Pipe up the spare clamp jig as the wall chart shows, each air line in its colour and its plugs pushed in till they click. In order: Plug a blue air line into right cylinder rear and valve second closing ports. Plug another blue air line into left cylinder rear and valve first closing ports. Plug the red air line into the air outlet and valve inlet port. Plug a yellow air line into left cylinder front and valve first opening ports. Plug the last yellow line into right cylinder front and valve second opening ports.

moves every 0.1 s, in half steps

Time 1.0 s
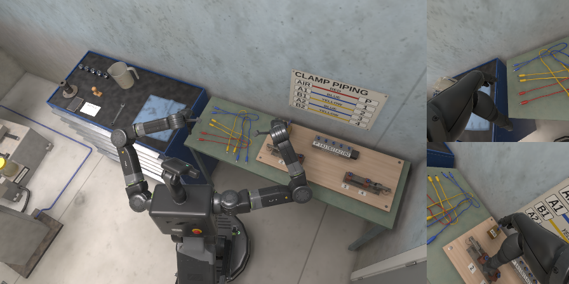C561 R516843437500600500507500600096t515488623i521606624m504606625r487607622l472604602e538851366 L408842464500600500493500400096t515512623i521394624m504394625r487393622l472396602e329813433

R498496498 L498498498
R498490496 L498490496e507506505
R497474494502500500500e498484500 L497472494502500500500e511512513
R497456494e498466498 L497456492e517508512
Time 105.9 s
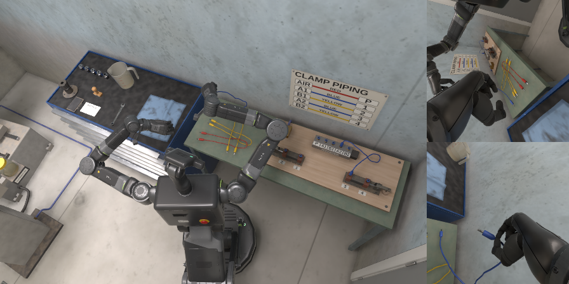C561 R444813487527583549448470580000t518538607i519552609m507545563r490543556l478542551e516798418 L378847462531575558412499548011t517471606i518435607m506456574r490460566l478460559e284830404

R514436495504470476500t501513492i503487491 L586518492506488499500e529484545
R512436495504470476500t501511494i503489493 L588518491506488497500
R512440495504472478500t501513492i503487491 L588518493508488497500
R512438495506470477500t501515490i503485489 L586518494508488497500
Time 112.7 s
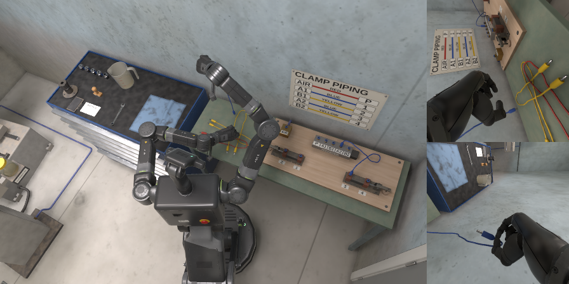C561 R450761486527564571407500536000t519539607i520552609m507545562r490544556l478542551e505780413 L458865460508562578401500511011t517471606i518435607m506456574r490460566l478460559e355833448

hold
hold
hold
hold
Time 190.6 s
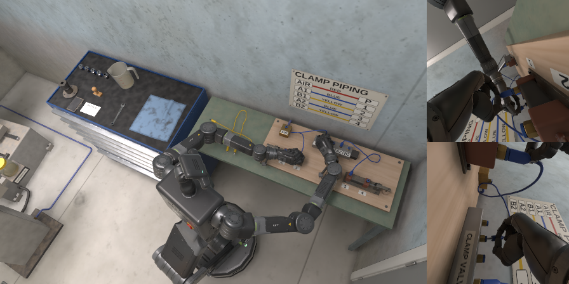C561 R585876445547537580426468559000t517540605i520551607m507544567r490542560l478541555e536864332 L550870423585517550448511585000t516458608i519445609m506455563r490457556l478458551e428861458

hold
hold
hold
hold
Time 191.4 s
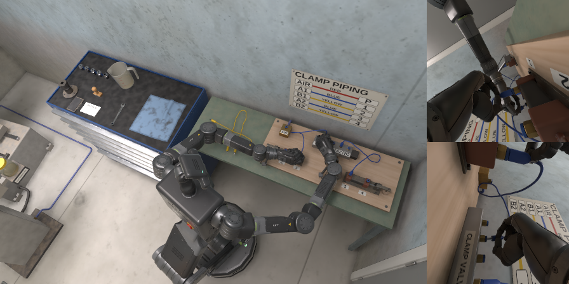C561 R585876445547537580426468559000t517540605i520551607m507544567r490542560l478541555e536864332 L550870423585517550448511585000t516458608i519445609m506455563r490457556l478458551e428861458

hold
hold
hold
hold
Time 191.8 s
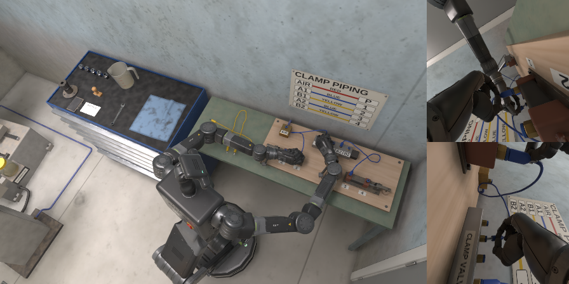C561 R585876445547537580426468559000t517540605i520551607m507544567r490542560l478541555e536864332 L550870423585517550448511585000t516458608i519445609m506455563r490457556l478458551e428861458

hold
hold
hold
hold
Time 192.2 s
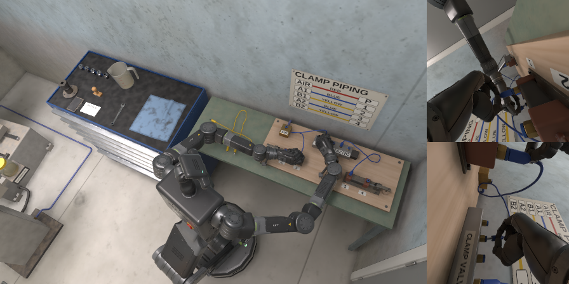C561 R585876445547537580426468559000t517540605i520551607m507544567r490542560l478541555e536864332 L550870423585517550448511585000t516458608i519445609m506455563r490457556l478458551e428861458

hold
hold
hold
hold
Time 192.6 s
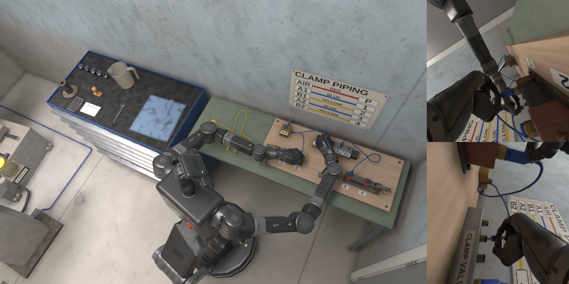C561 R585876445547537580426468559000t517540605i520551607m507544567r490542560l478541555e536864332 L550870423585517550448511585000t516458608i519445609m506455563r490457556l478458551e428861458

hold
hold
hold
hold
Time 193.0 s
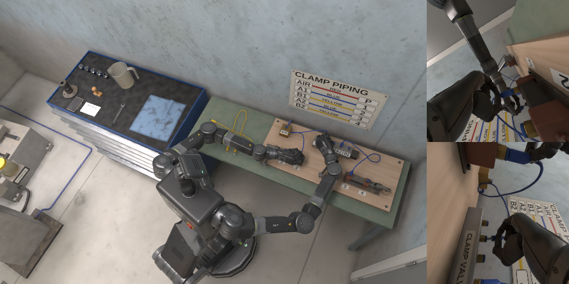C561 R585876445547537580426468559000t517540605i520551607m507544567r490542560l478541555e536864332 L550870423585517550448511585000t516458608i519445609m506455563r490457556l478458551e428861458

hold
hold
hold
hold
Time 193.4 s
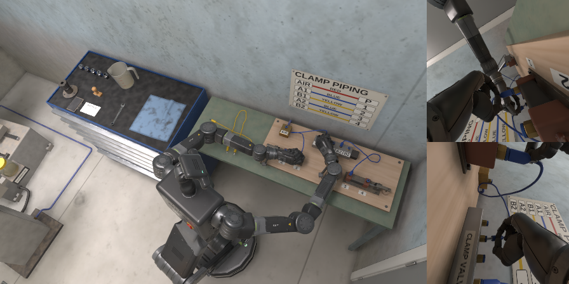C561 R585876445547537580426468559000t517540605i520551607m507544567r490542560l478541555e536864332 L550870423585517550448511585000t516458608i519445609m506455563r490457556l478458551e428861458

hold
hold
hold
hold
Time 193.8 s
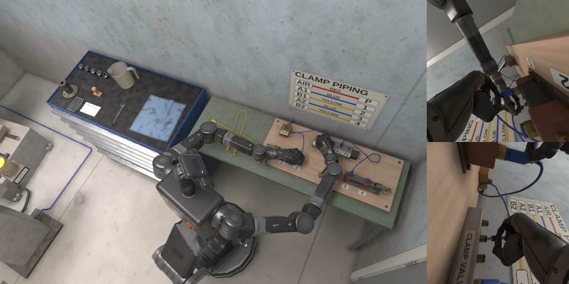C561 R585876445547537580426468559000t517540605i520551607m507544567r490542560l478541555e536864332 L550870423585517550448511585000t516458608i519445609m506455563r490457556l478458551e428861458

hold
hold
R500490500
R500478500
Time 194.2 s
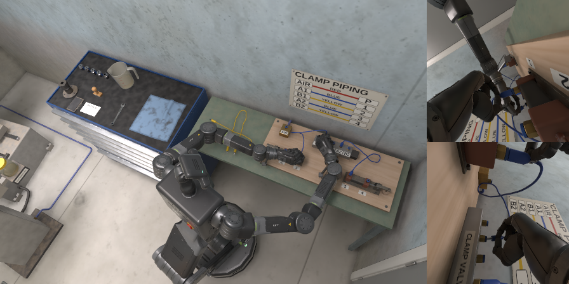C561 R585876445547537580426468559000t517540605i520551607m507544567r490542560l478541555e536864332 L550870423585517550448511585000t516458608i519445609m506455563r490457556l478458551e428861458

R500464500
R500458502
R500462502
R500472502
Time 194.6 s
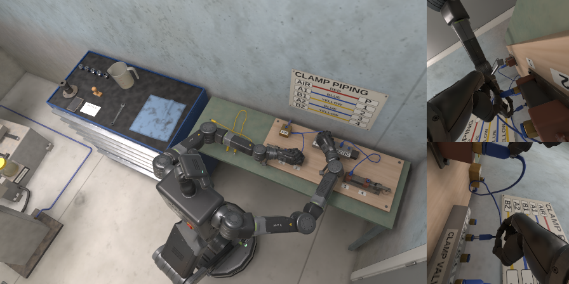C561 R585867445547537580426468559000t517540605i520551607m507544567r490542560l478541555e538860331 L550870423585517550448511585000t516458608i519445609m506455563r490457556l478458551e428861458

R500484500
hold
hold
R500502502
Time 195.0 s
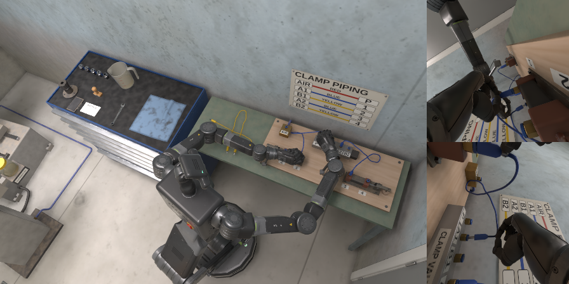C561 R585865445547537580426468559000t517540605i520551607m507544567r490542560l478541555e538860331 L550870423585517550448511585000t516458608i519445609m506455563r490457556l478458551e428861458

hold
hold
R498502502498500496500t500501500i500499500m500500501
R498502502493500491500t501499500i500503500m499499503r500500502l501499502
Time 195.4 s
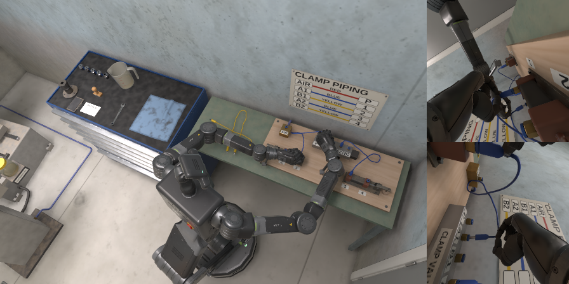C561 R585866445548537580425470559000t517540606i520552607m507544568r490542560l478540555e538860331 L550870423585517550448511585000t516458608i519445609m506455563r490457556l478458551e428861458

R496504502490500485500t500491502i499511501m499500505l501498503
R494506503488500481500t500487502i498515501m500500506
R492508503486500479500m500500504r500500502l500499502e507478489
R492506503486500477500t500494500r500500502l500500502
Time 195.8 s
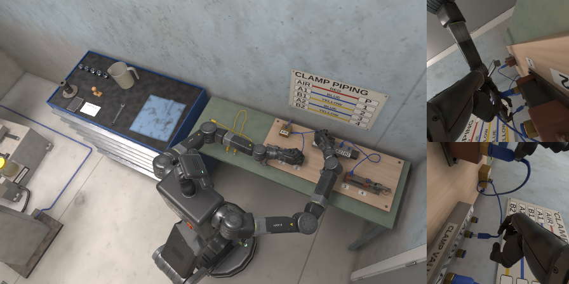C561 R584867445554537576422487561012t517528607i518566608m506544574r490541563l479538558e539857330 L550870423585517550448511585000t516458608i519445609m506455563r490457556l478458551e428861458

R492508501486498477500t500499499i499501500r500500502
R492508503486498479500
R496508504488500481500r500499501
R499508506490500485500t500501500r500499501
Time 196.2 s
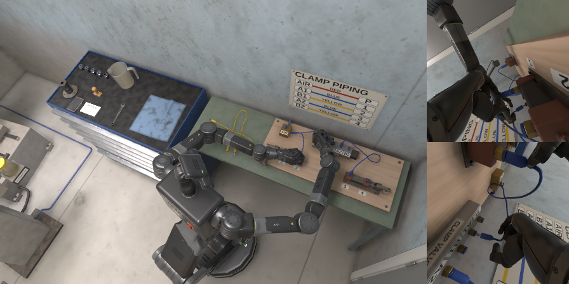C561 R583869446558535574421502561012t517528606i517566608m506543574r490541565l479539559e540853329 L550870423585517550448511585000t516458608i519445609m506455563r490457556l478458551e428861458

R503506508493500491500i500499499
R505504512r500499501
R510504515498500498500
R510502515t500502500i500497500
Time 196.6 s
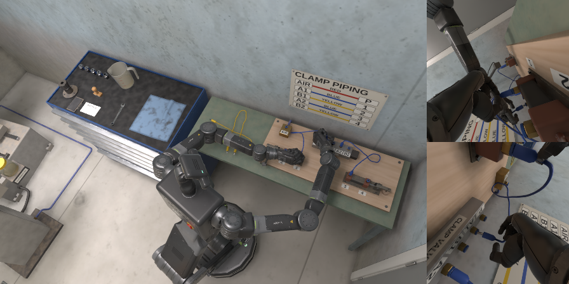C561 R585870448560535572421508561011t517528607i517566608m506543574r490540566l479539559e540852332 L550870423585517550448511585000t516458608i519445609m506455563r490457556l478458551e428861458

R509502511t500502499i500498499
R507500509t501506497i501494497m500500498r500501498l500501498
Rt500500499i500499500m500501500r500501500l500501500
Rt501504499i501495499m500500499r500500499l500500499
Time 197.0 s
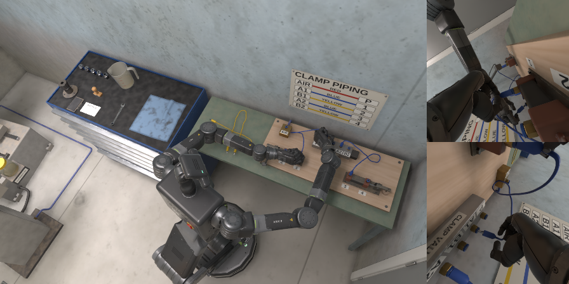C561 R586870449560535572421508561006t518532605i518562607m506544573r490541565l478539558e540853334 L550870423585517550448511585000t516458608i519445609m506455563r490457556l478458551e428861458

Rt500498502i500501502m500500501r500500501l500500501
Rt500502501i500496501m500500501
Rt500502501i500497501r500500501
Rt500504500i500495500
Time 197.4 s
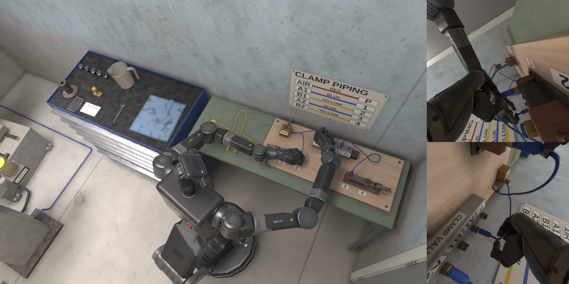C561 R586870449560535572421508561003t518534606i518559608m506544574r490540566l478539559e540853334 L550870423585517550448511585000t516458608i519445609m506455563r490457556l478458551e428861458

Rt500504500i501495500
Ri501495500
Rt500502500i501495500
Rt500502500i501495500
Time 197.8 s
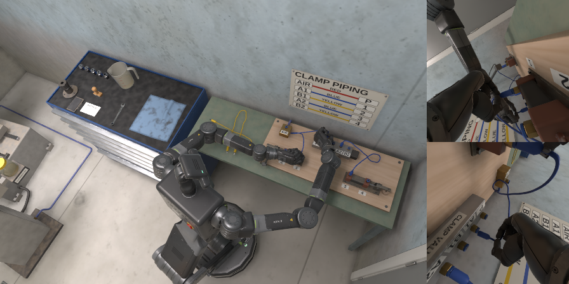C561 R586870449560535572421508561000t518537606i519554608m506544574r490540566l478539559e540853334 L550870423585517550448511585000t516458608i519445609m506455563r490457556l478458551e428861458

Rt499502500i500495499
Rt499504500i500495499
Rt500504500
Rt500505500
Rt501505499
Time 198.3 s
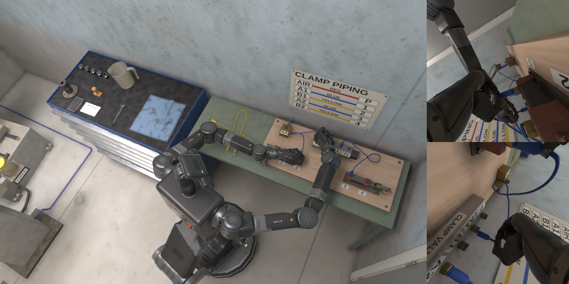C561 R586870449560535572421508561000t517540608i519550609m506544574r490540566l478539559e540853334 L550870423585517550448511585000t516458608i519445609m506455563r490457556l478458551e428861458

Rt501506499
Rt501506499
Rt501507499
Rt501503497i501497497
Rt502509494i502491494m500500499r500500498l501500499
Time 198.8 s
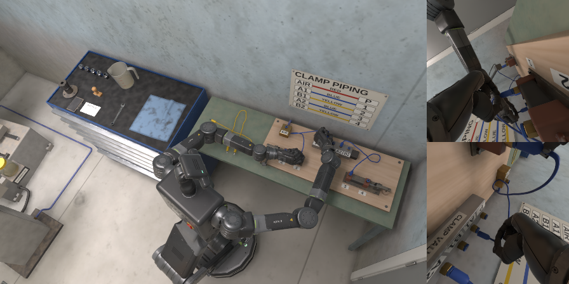C561 R586870449560535572421508561000t517541609i519551609m506544574r490540566l478539559e540853334 L550870423585517550448511585000t516458608i519445609m506455563r490457556l478458551e428861458

Rt503516488i504484488m500500497r500500497l501500498
Rt504523483i505479482r500500497l501500497
Rt504523482m500500497r500500497
Rm500500497r500500497l501500498
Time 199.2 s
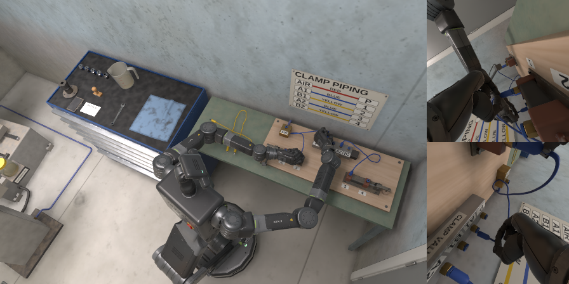C561 R586870449560535572421508561000t517542607i519551608m506544571r490540563l479539557e540853334 L550870423585517550448511585000t516458608i519445609m506455563r490457556l478458551e428861458

Ri505479482m500500497r500500497l500500498
Rm500500497r500500497l500500498
Rm500500497r500500497l500500498
Rm500500497r500501497l500501498
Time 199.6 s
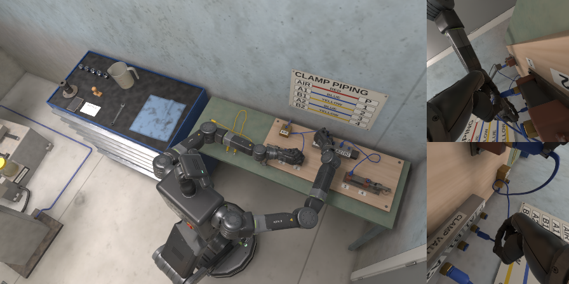C561 R586870449560535572421508561000t517542607i519551608m506544567r490540559l479540554e540853334 L550870423585517550448511585000t516458608i519445609m506455563r490457556l478458551e428861458

Rm500500497l500501498
Rm500500497
Rr499501499l500501499
Rm500501498l500501499
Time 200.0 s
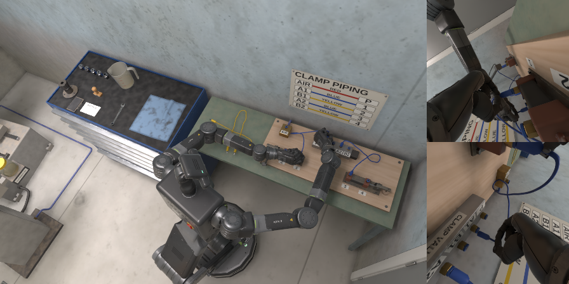C561 R586870449560535572421508561000t517542607i519551608m507544563r490542557l478541552e540853334 L550870423585517550448511585000t516458608i519445609m506455563r490457556l478458551e428861458

Rr500501499
Rr500501499
Rr500501499
Rr500501499
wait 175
R498498500
R496496500
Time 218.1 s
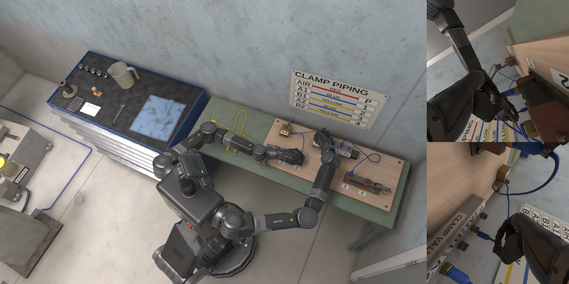C561 R586870449560535572421508561000t517542607i519551608m507545563r490543556l478541551e540853334 L550870424585517550448511585000t516458608i519445609m506455563r490457556l478458551e428861458

R496496498
R494498497
R494500497
R494500499
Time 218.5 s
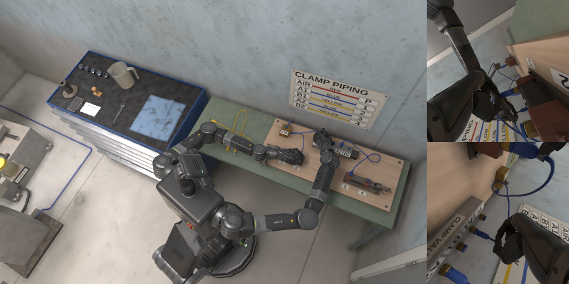C561 R585870449560535572421508561000t517542607i519551608m507545563r490543556l478541551e540852333 L550870424585517550448511585000t516458608i519445609m506455563r490457556l478458551e428861458

R492498499
R492498499
hold
hold
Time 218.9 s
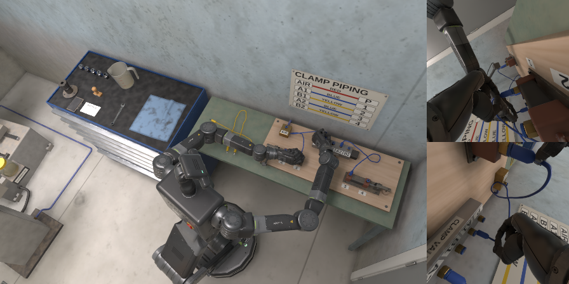C561 R583870448560535572421508561000t517542607i519551608m507545563r490543556l478541551e540852332 L550870424585517550448511585000t516458608i518445609m506455563r490457556l478458551e428861458

hold
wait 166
R500502500500498498500
R500504502497498494500t505522483
R502506502495498490500t503515489i503487488m500500502r500499502l500500501
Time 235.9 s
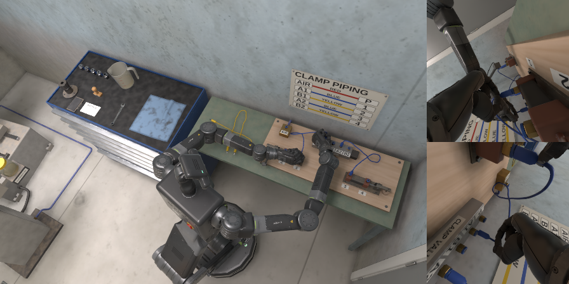C561 R583870448560534573421511560000t517542607i519551608m507545563r490543556l478541551e540852332 L550870424585517550448511585000t516458608i518445609m506455563r490457556l478458551e428861458

R502508502493496487500t501499496i500503496m500499505r500498507l500499503e502488504
R502510502490494485500t500487499i498514499m500497508r500498506l501498507
R502508502490496485500t500485502i498515501m500499509
R502510502490496485500r500500502
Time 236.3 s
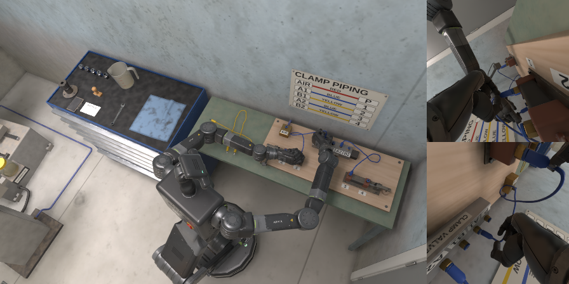C561 R584872448561532573421524556008t517530607i518564607m507543572r490541562l479539558e540850333 L550870424585517550448511585000t516458608i518445609m506455563r490457556l478458551e428861458

R502508502492494485500t500495501r500500502l500500502
R502508502495496488500m500500502r500500502
R500506502495498492500r500500502l500500501
Rr500500502
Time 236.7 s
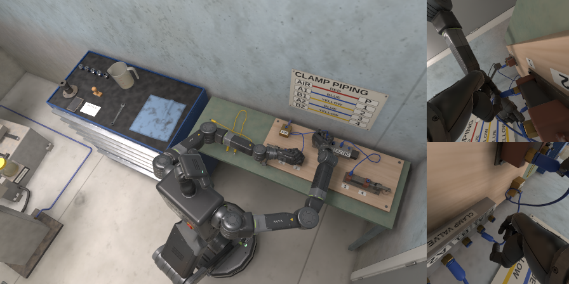C561 R584873448562530573422532553012t517528607i517566608m507543574r490541564l479539559e540850333 L550870424585517550448511585000t516458608i519445609m506455563r490457556l478458551e428861458

hold
hold
R498500498
R496500496
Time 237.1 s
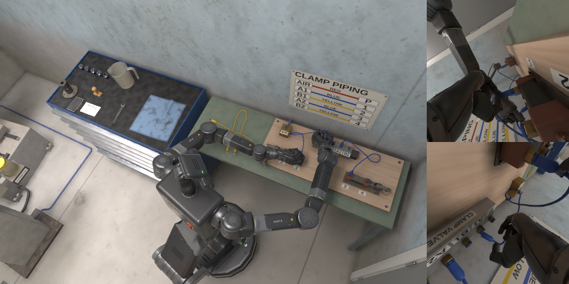C561 R584873448562530573422532553012t517528607i517566608m507543575r490541566l479539559e540850333 L550870424585517550448511585000t516458608i518445609m506455563r490457556l478458551e428861458

R495500492
R493500491
R493500489
R493500489
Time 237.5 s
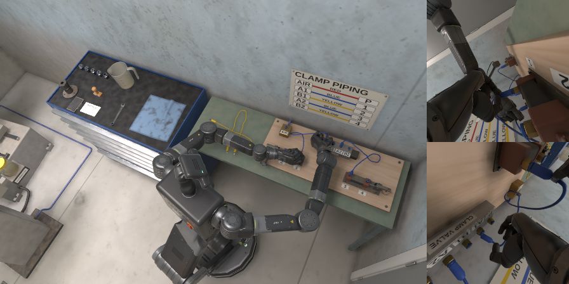C561 R582873446562530573422532553012t517528607i517566608m507543575r490541566l479539559e540850330 L550870424585517550448511585000t516458608i518445609m506455563r490457556l478458551e428861458

R493500489
R493500489
R491500491
R491500491
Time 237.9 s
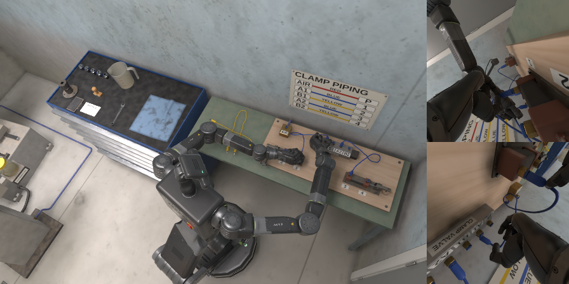C561 R581873444562530573422532553012t517528607i517566608m507543575r490541566l479539559e541850327 L550870424585517550448511585000t516458608i519445609m506455563r490457556l478458551e428861458

R495500492
R495500494
hold
hold
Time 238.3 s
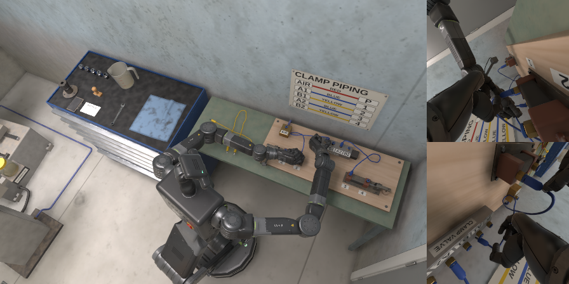C561 R580873442562530573422532553012t517528607i517566608m507543575r490541566l479539559e541850325 L550870424585517550448511585000t516458608i519445609m506455563r490457556l478458551e428861458

hold
R504500502502494502500
R510498503503490506500
R512498503505488510500
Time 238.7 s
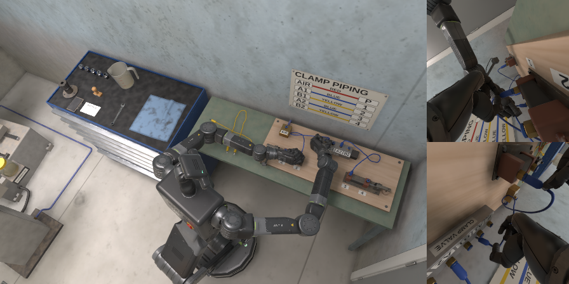C561 R581873442558530575419530550012t517528607i517566608m507543575r490541566l479539559e540851326 L550870424585517550448511585000t516458608i519445609m506455563r490457556l478458551e428861458

R511498505505486510500
R510500503505486510500
R509498505505488508500
R510498503505488508500
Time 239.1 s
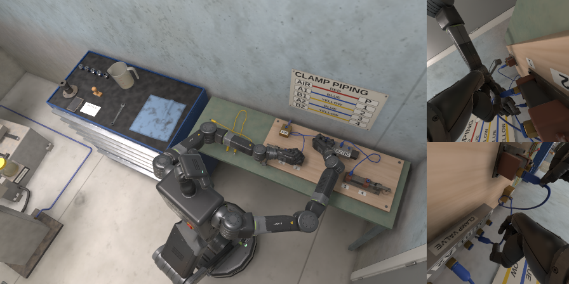C561 R583873444547531583412522542012t517528607i517566608m507543575r490541566l479539559e540854331 L550870424585517550448511585000t516458608i518445609m506455563r490457556l478458551e428861458

R510500503505488510500
R511500505505488510500
R509498505505488508500
R504494504503492506500
